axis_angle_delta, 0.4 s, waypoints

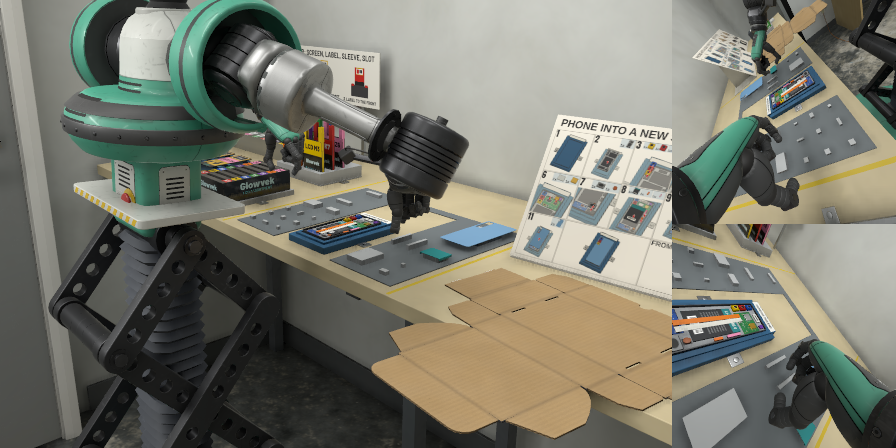R 426 -139 49, 2 3 -100, 85 53 3, 23, tips 17 21 107, 16 73 107, 6 43 74, -10 40 66, -22 39 59. L 410 247 97, 1 0 -100, -18 98 0, 40, tips 15 -10 115, 15 -85 116, 7 -44 74, -9 -40 65, -21 -39 59. Base. Camera -534 -1125 522, 59 74 -32, 78 -63 -1

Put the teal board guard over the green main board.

right position: 2.1 -7.8 -2.0; rotation: -0.03 0.03 -1.00 28.7; thumb: 0.0 0.0 0.0; index: 0.0 0.0 0.0; middle: 0.0 0.0 0.0; ring: 0.0 0.0 0.0; little: 0.0 0.0 -0.1
left position: 0.0 0.0 0.0; gripper: 4.0; thumb: 0.0 0.1 0.0; index: 0.0 0.0 0.0; middle: 0.0 0.0 0.0; ring: 0.0 0.0 0.0; little: 0.0 0.0 0.0
base: 0.0 0.0 0.0
